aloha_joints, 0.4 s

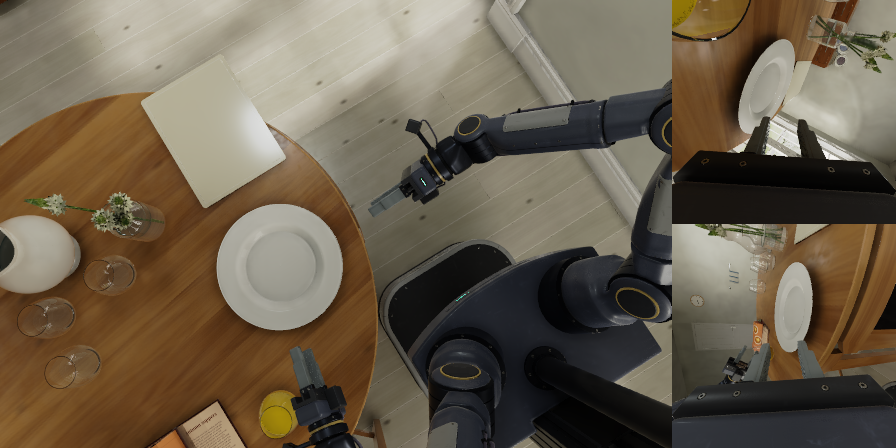R joints -8 45 13 104 71 40 122, 436 136 872, -2 94 -35, 24 -34 -91, 37. L joints 59 -1 -29 138 74 72 -50, 270 404 880, 92 -14 -37, 40 21 89, 37. Torso joints 380. Camera 366 258 1774, 9 -4 -100, -52 -85 -1
[1.036, -0.017, -0.512, 2.401, 1.287, 1.260, -0.874, 0.34, -0.148, 0.792, 0.233, 1.817, 1.240, 0.702, 2.126, 0.33, 0.380]

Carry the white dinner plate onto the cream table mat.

[1.093, 0.257, -0.527, 2.444, 1.428, 1.424, -1.445, 0.34, -0.147, 0.963, 0.317, 1.791, 1.488, 0.604, 2.071, 0.33, 0.380]
